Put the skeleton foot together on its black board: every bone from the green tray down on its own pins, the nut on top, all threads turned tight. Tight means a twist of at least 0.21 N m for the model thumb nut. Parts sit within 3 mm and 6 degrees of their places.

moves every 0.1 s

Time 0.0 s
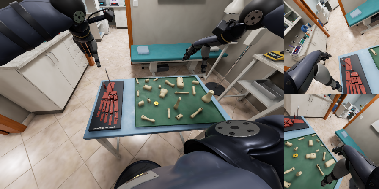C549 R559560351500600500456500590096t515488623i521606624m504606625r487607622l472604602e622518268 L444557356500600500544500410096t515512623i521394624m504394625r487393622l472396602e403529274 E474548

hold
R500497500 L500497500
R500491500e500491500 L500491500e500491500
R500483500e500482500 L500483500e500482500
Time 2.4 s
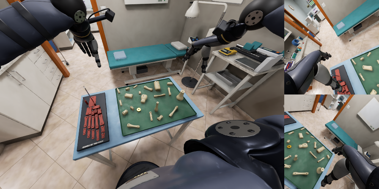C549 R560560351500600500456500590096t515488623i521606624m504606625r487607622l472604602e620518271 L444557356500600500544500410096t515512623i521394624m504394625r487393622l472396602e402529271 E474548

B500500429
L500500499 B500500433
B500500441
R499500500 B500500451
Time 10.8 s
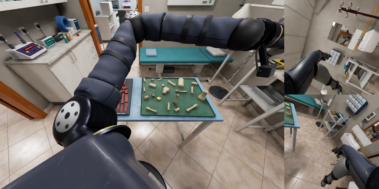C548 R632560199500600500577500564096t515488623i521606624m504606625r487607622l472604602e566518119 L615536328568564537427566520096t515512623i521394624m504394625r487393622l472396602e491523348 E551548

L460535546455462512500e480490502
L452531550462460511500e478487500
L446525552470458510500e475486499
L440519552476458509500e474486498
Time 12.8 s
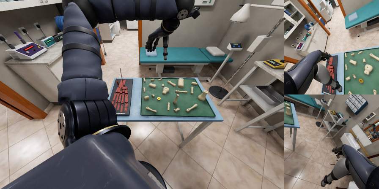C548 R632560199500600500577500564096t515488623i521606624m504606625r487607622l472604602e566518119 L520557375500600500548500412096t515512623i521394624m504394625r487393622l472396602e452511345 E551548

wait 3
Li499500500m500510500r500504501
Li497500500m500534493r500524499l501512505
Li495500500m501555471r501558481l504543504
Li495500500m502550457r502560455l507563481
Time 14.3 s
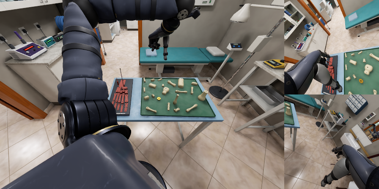C548 R632560199500600500577500564096t515488623i521606624m504606625r487607622l472604602e566518119 L521557375500600500548500412072t515512623i515395624m506456575r490460566l478461560e452511345 E551548

R506504498500501500500 L500508500t500488502i500517502
R507505498 L500511500t500489501i500516501
R506505498500502500500 L500513500t500488500i500511500
R506507496500502500500 L499517500t500491500i500511500
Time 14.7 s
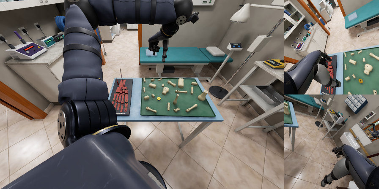C548 R635562198500600500578500563096t515488623i521606624m504606625r487607622l472604602e567519119 L521561375500600500548500412052t515501625i515412626m506457574r490460566l478461560e452513346 E551548

R507509493500503500500 L499521500t500489500i500512500
R507510492500503500500 L500529500t500488500i500511500
R507511492500504500500 L500538500t500490500i500505500e503510505
R506512492500504499500 L500550501t500490500i500504500e504521510
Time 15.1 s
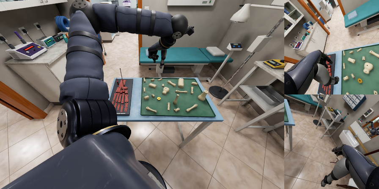C548 R638567195499600500581500559096t515488623i521606624m504606625r487607622l472604602e567519119 L521574375500600500548500412031t515486625i515425626m506457574r490460566l478461560e453517348 E551548

R505512492500504499500 L500557501t500499499i500505499e505529513
R505512492500503500500 L499562501t501489498i502516497m500500498r500500498l501500498e505535514
R504512492500503500500 L500562500t500497500i499500500m500499500r499500500l501500500e506537513
R504512492500503500500 L500562500t500490499i500507499m500500499r500500499l500500499e508536511
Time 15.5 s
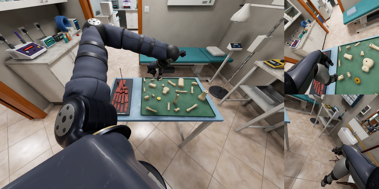C548 R640572191500600500584500554096t515488623i521606624m504606625r487607622l472604602e566519118 L521599376500600500548500412017t516478624i516435624m506456573r490460565l479461559e455531354 E551548

R504511492500503500500 L500561500t499502501i499492501m500500501r500500501l500500501e508535509
R503509494500503500500 L500558500e509534507
R502507495 L499554500e509531505
R501506496500502500500 L499543500501500500500
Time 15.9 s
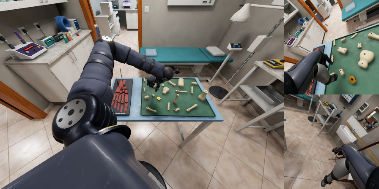C548 R641576188500600500586500551096t515488623i521606624m504606625r487607622l472604602e565518118 L521625376500600500548500412022t515479624i515428625m506456574r490460566l479461560e459545357 E551548

R501505496500502500500 L499531500
R501503497 L500516499
hold
hold
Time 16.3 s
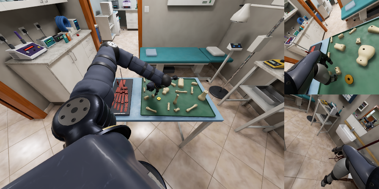C548 R642577187500600500587500550096t515488623i521606624m504606625r487607622l472604602e565518118 L520633376500600500548501412022t515479625i515428625m506456574r490460566l479461560e461549357 E551548

hold
L500508500
L501517500499500499500
L501518500e501513501
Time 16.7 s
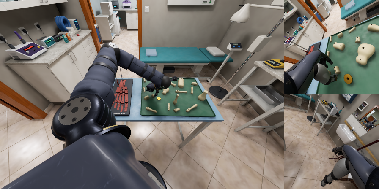C548 R642577187500600500587500550096t515488623i521606624m504606625r487607622l472604602e565518118 L521636376500600500548500412022t515479625i515427625m506456574r490460566l479461560e462551358 E551548

L500514501e500513499
L499508500
hold
hold
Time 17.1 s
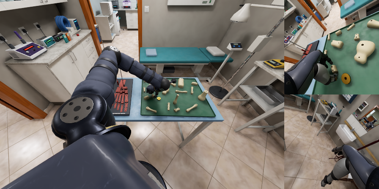C548 R642577187500600500587500550096t515488623i521606624m504606625r487607622l472604602e565518118 L521641376500600500548499412022t515479625i515427625m506456574r490460566l479461560e462554358 E551548

hold
Lt500494500i499503500
hold
Lt500494500i500504500
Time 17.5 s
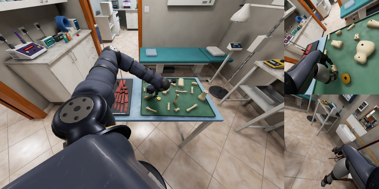C548 R642577187500600500587500550096t515488623i521606624m504606625r487607622l472604602e565518118 L521641376500600500548499412018t515475625i515429625m506457574r490460566l479461560e462554358 E551548

Lt500495500i500504500
Lt500495500i500504500
Lt500498500i500501500
Lt501496499i501504499l500500499
Lt501493498i501507499m500500497r500500497l500500497
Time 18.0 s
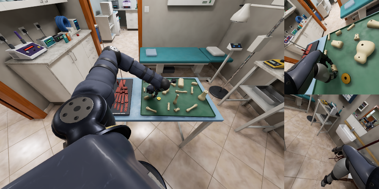C548 R642577187500600500587500550096t515488623i521606624m504606625r487607622l472604602e565518118 L521640376501600500548499412013t515472625i515431625m506457574r490460566l479461559e462554358 E551548

Ll501500497
Lt500493498i501508498m500500497r500500497
Li501508498m500500497r500500497l501499498
Lm500500497l500500498
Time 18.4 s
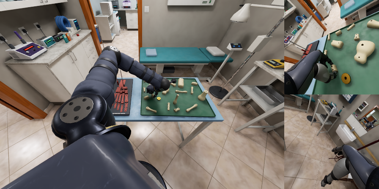C548 R642577187500600500587500550096t515488623i521606624m504606625r487607622l472604602e565518118 L521640376500600500548499412012t515471624i515432625m506456570r490460562l479460556e462554358 E551548

Lm500500497r500500497l500500498
Lm500500497l501501500
hold
Lm500500499
hold
Ll501500501
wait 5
L500495500
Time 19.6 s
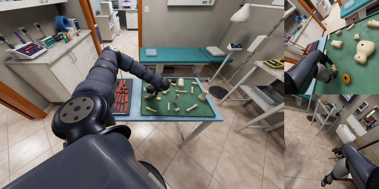C548 R642577187500600500587500550096t515488623i521606624m504606625r487607622l472604602e565518118 L521640376500600500548499412012t515471624i515432625m506456566r490460560l480461556e462554358 E551548

L500489500
L499486500
L498486501
L494485501500501500500
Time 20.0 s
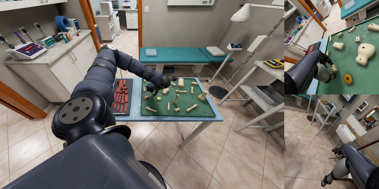C548 R642577187500600500587500550096t515488623i521606624m504606625r487607622l472604602e565518118 L520635376501600500548499412012t515471624i515432625m506456566r490460560l480461556e460552357 E551548

L487485502500503500500
L477488504500505500500
R499500500 L467492505500507500500
L457493507500509500500
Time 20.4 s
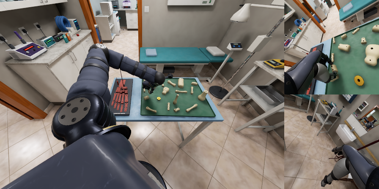C548 R642577187500600500587500550096t515488623i521606624m504606625r487607622l472604602e565518118 L513631377501600500543499410012t515471624i515432625m506456566r490460560l480461556e447551355 E551548

L448493508500511500500
L443492509500512500500
L442492508500513500500
L442492508501513500500
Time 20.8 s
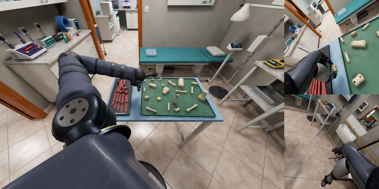C548 R642577187500600500587500550096t515488623i521606624m504606625r487607622l472604602e565518118 L491627380500600499528499404012t515471624i515432625m506456566r490460560l480461556e418555341 E551548

L442493509501512501500e443519445
L445493509500512501500e454520445
L451496508500511500500e465515450
L466505505501507500500e480506468
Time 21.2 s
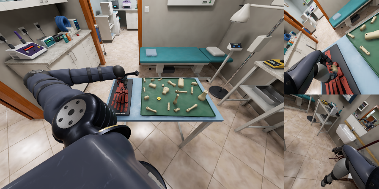C548 R642577187500600500587500550096t515488623i521606624m504606625r487607622l472604602e565518118 L465624384500600500508500400012t515471624i515432625m506456566r490460560l480461556e398563319 E551548

L483514502500503500500
L495512501
hold
L500501500
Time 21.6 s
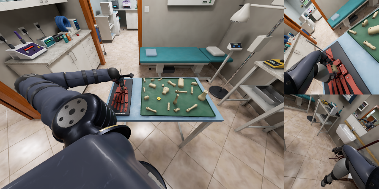C548 R642578187500600500587500550096t515488623i521606624m504606625r487607622l472604602e565518118 L460628385500600500505500400012t515471624i515432625m506456566r490460560l480461556e395563315 E551548

hold
hold
hold
L501503500501501501500
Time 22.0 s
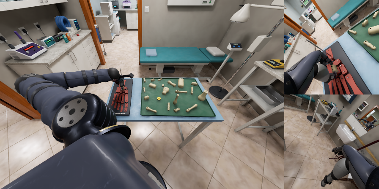C548 R642577187500600500587500550096t515488623i521606624m504606625r487607622l472604602e565518118 L460628385500600500505500400012t515471624i515432625m506456566r490460560l480461556e396563315 E551548

L501505501
L500505501
L500504500
L500503500
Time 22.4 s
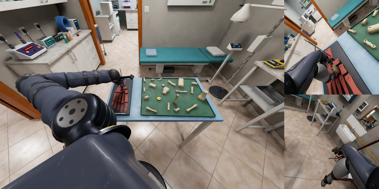C548 R642577187500600500587500550096t515488623i521606624m504606625r487607622l472604602e565518118 L460630385499600501504501400012t515471624i515432625m506456566r490460560l480461556e396562316 E551548

L500503500
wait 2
L500500500
hold
Lt500495499i500505499
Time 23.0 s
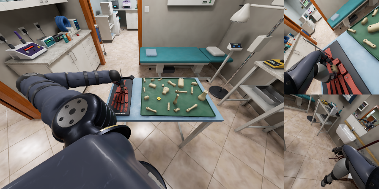C548 R642577187500600500587500550096t515488623i521606624m504606625r487607622l472604602e565518118 L460631385499600501504501400012t515471624i515432625m506456566r490460560l480461556e396562316 E551548

L500501500t500498500i500502500
L500503500t500501500i500499500
Lt500502500i500498500
Lt500502500i500498500
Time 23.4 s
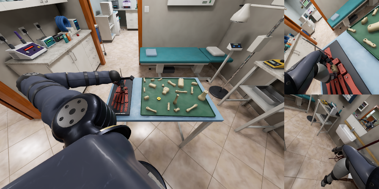C548 R642577187500600500587500550096t515488623i521606624m504606625r487607622l472604602e565518118 L460632385499600501504501400015t515473625i515431625m506456566r490460560l480461556e396562316 E551548

hold
L500499500t500503500m500500501r500500501l500500501
L500496500m500500504r500500502l500500502
L500492500m500500506l500500503
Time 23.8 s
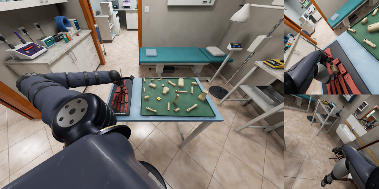C548 R642577187500600500587500550096t515488623i521606624m504606625r487607622l472604602e565518118 L460631385499600501504501400018t515476625i515430625m506457568r491460561l479461556e396562316 E551548

L500490500m500500506r500500502l500500502
L500489499m500500503r500500502
L500488500m500500502l500500501
L500489500r500500502l500500501
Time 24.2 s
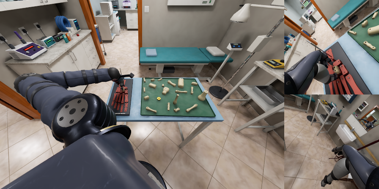C548 R642577187500600500587500550096t515488623i521606624m504606625r487607622l472604602e565518118 L460627385499600501504501400018t515476624i515429625m506457573r491460563l479461559e395562315 E551548

Lr500500502
L500498500
Lr499500502
hold
L501500500t501504500i500496500
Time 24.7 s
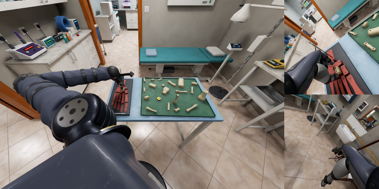C548 R642577187500600500587500550096t515488623i521606624m504606625r487607622l472604602e565518118 L460625385499600501504501400018t515476624i515429625m506457574r490460566l479461559e395562315 E551548

L504499501500498500500t501513500i500488500
L508498503500496500500t501520500i500481500
L510498504500495500500t500516500
L512500505500494500500
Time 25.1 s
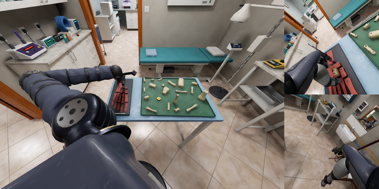C548 R642577187500600500587500550096t515488623i521606624m504606625r487607622l472604602e565518118 L463625386499600501509501400044t515494625i515412626m506457574r490460566l479461559e397561319 E551548

L515501505500493500500
L518502506500492500500
L525503508500488500500
L533503511500484500500
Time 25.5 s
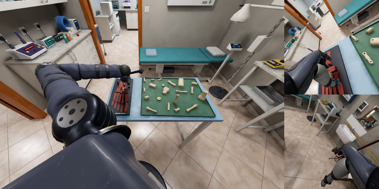C548 R642577187500600500587500550096t515488623i521606624m504606625r487607622l472604602e565518118 L471625389500600501522501403048t515497625i515410625m506457574r490460566l479461559e406559330 E551548

L542503514500481500500
L548504516500478500500
L551505518499475500500e574481543
L552504518500475500500e578483535
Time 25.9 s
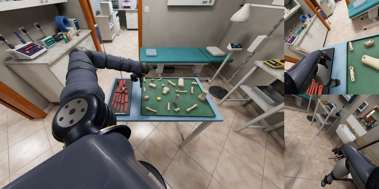C548 R642577187500600500587500550096t515488623i521606624m504606625r487607622l472604602e565518118 L493627397500600500556500417048t515497625i515410625m506457574r490460566l479461559e431551350 E551548

L553502518501475500500
L552504516500475500500
L550504516500477500500
L545505515500480500500
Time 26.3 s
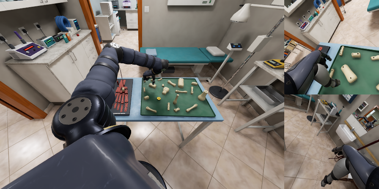C548 R642577187500600500587500550096t515488623i521606624m504606625r487607622l472604602e565518118 L515629404500600500582500442048t515497625i515410625m506457574r490460566l479461559e464550358 E551548

L531510510500486499500
L516514505500492499500
L504510502
L500503501501499500500
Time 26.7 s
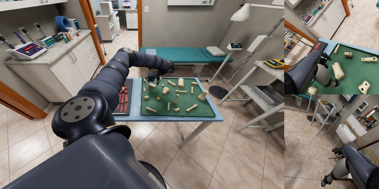C548 R642577187500600500587500550096t515488623i521606624m504606625r487607622l472604602e565518118 L521634406500600500587500451048t515497625i515410625m506457574r490460566l479461559e479555357 E551548

hold
hold
L500506500
L500511500
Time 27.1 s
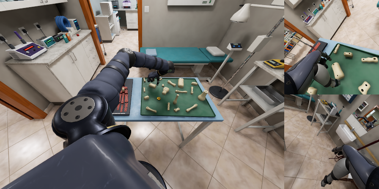C548 R642577187500600500587500550096t515488623i521606624m504606625r487607622l472604602e565518118 L521635406500600500588500452048t515497625i515410625m506457574r490460566l479461559e479556357 E551548

L500513500e506502499
L500511500e505501499
L500510500e502505499
L500509500
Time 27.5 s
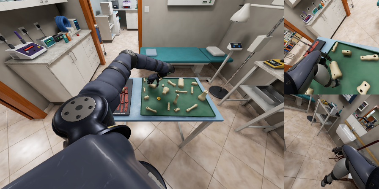C548 R642577187500600500587500550096t515488623i521606624m504606625r487607622l472604602e565518118 L521640406500600500588500452048t515497625i515410625m506457574r490460566l479461559e481557357 E551548

hold
L500501500
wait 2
Lt500496500i500505500
hold
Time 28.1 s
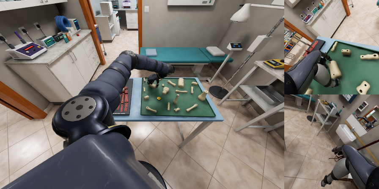C548 R642577187500600500587500550096t515488623i521606624m504606625r487607622l472604602e565518118 L521641406500600500587500452047t515496625i515411626m506457574r490460566l479461559e481558356 E551548

Lt500496500
L500500500t500496500i500505500
Li500505500
Lt500497500i499500500
Li500503500r500500499
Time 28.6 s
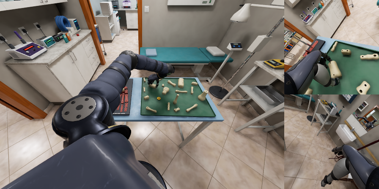C548 R642577187500600500587500550096t515488623i521606624m504606625r487607622l472604602e565518118 L521641406500600500587500452041t515492625i515415626m506457574r490460566l479461559e481558356 E551548

Lt500493500i501507500m500500497r500500497l500499498
Lt500493500i501509500l501500497
Lt500492500i501509500m500500497r500500497l501500497
Lt500491499m500500497r500500497l501499498
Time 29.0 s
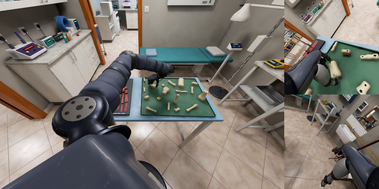C548 R642577187500600500587500550096t515488623i521606624m504606625r487607622l472604602e565518118 L521641406500600500587500452040t515491625i515417626m506457571r490460563l479461557e481558356 E551548

Lm500500497r500500497l501500498
Lm500500497r500500497l500500498
Li500509499l501501500
Lt501492500
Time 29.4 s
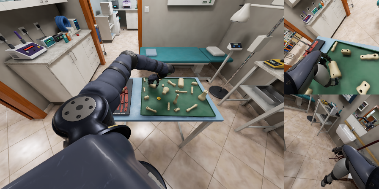C548 R642577187500600500587500550096t515488623i521606624m504606625r487607622l472604602e565518118 L521641406500600500587500452039t515491624i515417626m507457567r490460560l479461555e481558356 E551548

hold
hold
Lt500491500i501508500
hold
hold
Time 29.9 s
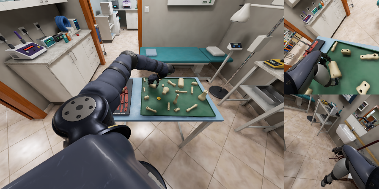C548 R642577187500600500587500550096t515488623i521606624m504606625r487607622l472604602e565518118 L521641406500600500587500452040t515491624i515417625m507457567r490460560l479461555e481558356 E551548

hold
hold
hold
L500494500
L500489500
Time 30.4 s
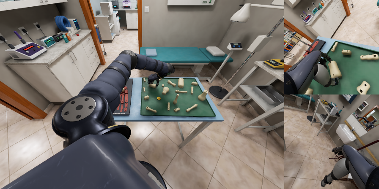C548 R642577187500600500587500550096t515488623i521606624m504606625r487607622l472604602e565518118 L521640406500600500587500452040t515491624i515417626m507457567r490460560l479461555e481558356 E551548

L499486499
L497486497500501500500
L491487493500503500500
L486489488500506500500
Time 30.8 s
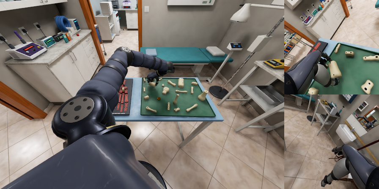C548 R642577187500600500587500550096t515488623i521606624m504606625r487607622l472604602e565518118 L519634404500600500586500449040t515491624i515417626m507457567r490460560l479461555e476554357 E551548

L478490482500509500500
L472489476500511500500e455487500
L464486468499513500500e445486496
Re499498500 L459484463499516500500e436491491
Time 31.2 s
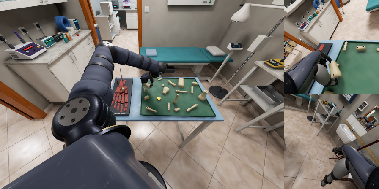C548 R642577187500600500587500550096t515488623i521606624m504606625r487607622l472604602e565518118 L506628392500600500575500434040t515491624i515417626m507457567r490460560l479461555e457549357 E551548

L454484462499518500500e430500484
L452483464500520500500
L447485470500522501500
L445486479499524501500
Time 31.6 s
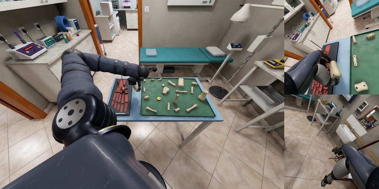C548 R642578187500600500587500550096t515488623i521606624m504606625r487607622l472604602e565518118 L485622378500600501551501414040t515491624i515417626m507457567r490460560l479461555e425552346 E551548

L443489494499525500500
L443493508500526500500e435532429
L445497521500527501500e453525435
L448502530500526501500e469515448
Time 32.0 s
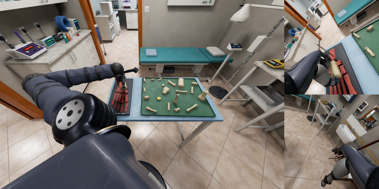C548 R642577187500600500587500550096t515488623i521606624m504606625r487607622l472604602e565518119 L464619382500600500520500402040t515491624i515417626m507457567r490460560l479461555e398564319 E551548

L455513531500523500500e482506465
L464524526501518500500
L479529515501510500500
L491528505500504500500
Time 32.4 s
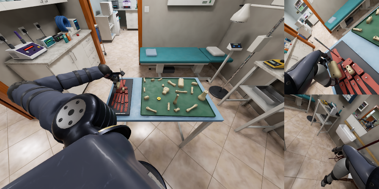C548 R642577187500600500587500550096t515488623i521606624m504606625r487607622l472604602e565518118 L448629392500600500493500400040t515491624i515417626m507457567r490460560l479461555e393566308 E551548

L499517501
hold
hold
L500500499
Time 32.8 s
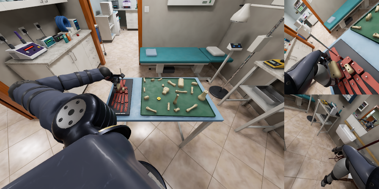C548 R642577187500600500587500550096t515488623i521606624m504606625r487607622l472604602e565518118 L448632392500600500493500400040t515491624i515417626m507457567r490460560l479461555e393565309 E551548

hold
L500503500
L500505500501499500500
L500505500
